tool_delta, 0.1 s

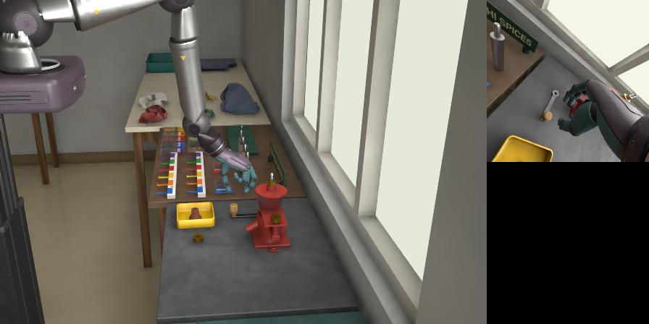R -16 645 1363, 0 100 0, 100 0 9, 36, tips 15 21 124, 24 72 126, 7 72 125, -10 40 66, -22 40 59. Base. Camera 751, 0 38 92, 100 0 0

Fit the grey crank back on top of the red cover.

R514490535501499500499t500500500i500500500m500501500r500500500l500500500 B500500500
